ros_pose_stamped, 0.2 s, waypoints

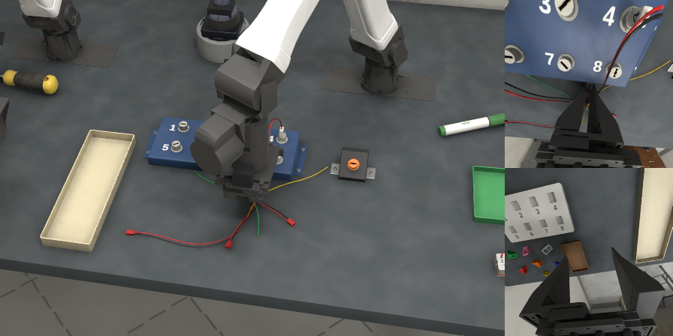R 396 -295 116, -1 0 -100, 1 100 0, 75. L 345 131 12, 1 0 -100, 5 100 0, 10. Camera 1236 325 1000, -67 -15 -72, -19 98 -3
right_pose: {position: {x: 0.3964, y: -0.2947, z: 0.1156}, orientation: {x: -0.006, y: -1.000, z: 0.002, w: 0.006}}
right_gripper: {position: 0.0750}
left_pose: {position: {x: 0.3445, y: 0.1311, z: 0.0119}, orientation: {x: 0.023, y: 1.000, z: 0.000, w: 0.004}}
left_gripper: {position: 0.0098}

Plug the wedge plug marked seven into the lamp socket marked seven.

right_pose: {position: {x: 0.3964, y: -0.2945, z: 0.1156}, orientation: {x: -0.006, y: -1.000, z: 0.002, w: 0.006}}
left_pose: {position: {x: 0.3439, y: 0.1315, z: 0.0129}, orientation: {x: 0.020, y: 0.999, z: 0.002, w: 0.030}}
left_gripper: {position: 0.0091}
